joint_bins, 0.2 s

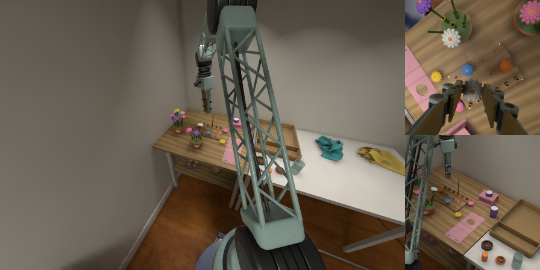R joints 18 44 78 -5 66 -106, 845 -292 229, -14 -4 -99, 99 0 -14, 42. Torso joints 101. Base. Head -28 40. Camera 55 170 740, 68 -36 -64, -47 -88 0

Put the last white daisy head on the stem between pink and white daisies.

117 123 138 127 129 127 59 128 128 128 128 128 128
